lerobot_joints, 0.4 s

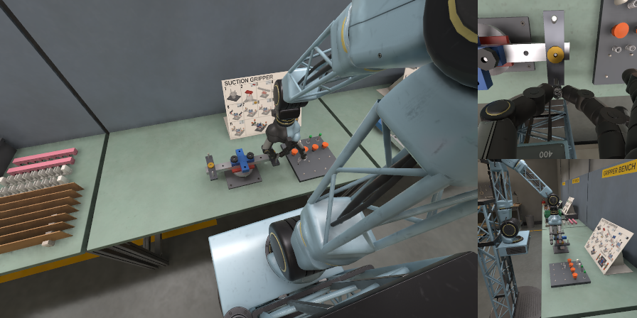R joints 2 -5 -12 141 -5 43 87, 397 -100 171, -1 -4 -100, -12 -99 4, 8, tips 0 -16 176, 30 95 176, 0 15 178, -30 97 176. Torso joints 463. Base. Head -17 54. Camera 10 182 755, 56 -17 -81, -29 -96 0
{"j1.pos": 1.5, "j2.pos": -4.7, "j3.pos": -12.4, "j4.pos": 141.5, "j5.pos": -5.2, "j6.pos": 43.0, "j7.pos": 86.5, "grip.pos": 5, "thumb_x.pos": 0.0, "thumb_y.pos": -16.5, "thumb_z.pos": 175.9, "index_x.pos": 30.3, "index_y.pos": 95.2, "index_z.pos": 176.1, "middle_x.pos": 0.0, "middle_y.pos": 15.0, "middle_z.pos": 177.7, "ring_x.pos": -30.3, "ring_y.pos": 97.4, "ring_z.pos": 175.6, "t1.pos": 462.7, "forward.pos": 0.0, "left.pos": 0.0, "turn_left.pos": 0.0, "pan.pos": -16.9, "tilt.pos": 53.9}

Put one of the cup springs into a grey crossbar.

{"j1.pos": 1.6, "j2.pos": -3.8, "j3.pos": -12.5, "j4.pos": 142.2, "j5.pos": -5.0, "j6.pos": 41.4, "j7.pos": 86.4, "grip.pos": 0, "thumb_x.pos": 0.0, "thumb_y.pos": -7.2, "thumb_z.pos": 172.4, "index_x.pos": 30.3, "index_y.pos": 95.5, "index_z.pos": 175.9, "middle_x.pos": 0.0, "middle_y.pos": 1.1, "middle_z.pos": 172.2, "ring_x.pos": -30.3, "ring_y.pos": 97.8, "ring_z.pos": 175.4, "t1.pos": 462.7, "forward.pos": -0.1, "left.pos": 0.0, "turn_left.pos": 0.0, "pan.pos": -16.9, "tilt.pos": 53.9}
